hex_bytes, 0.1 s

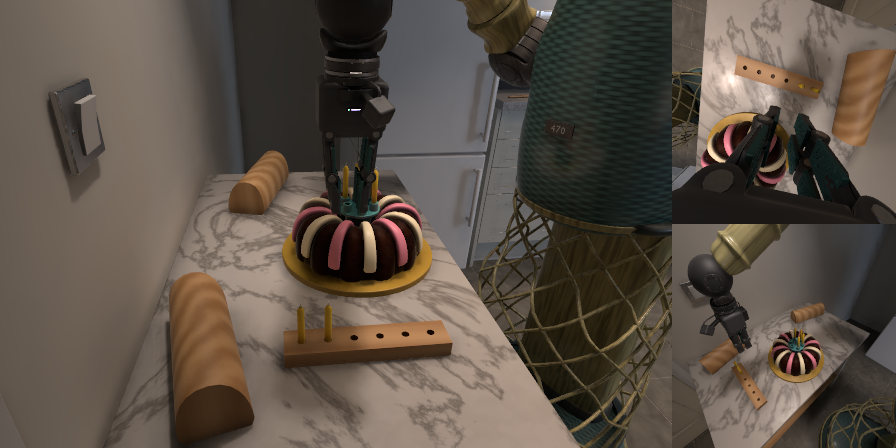R 19 233 538, 0 100 1, -99 0 -12, 22. Base. Camera 462, 1 46 89, 100 -2 0

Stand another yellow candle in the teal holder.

8CD8598DC800800800CD9800800800
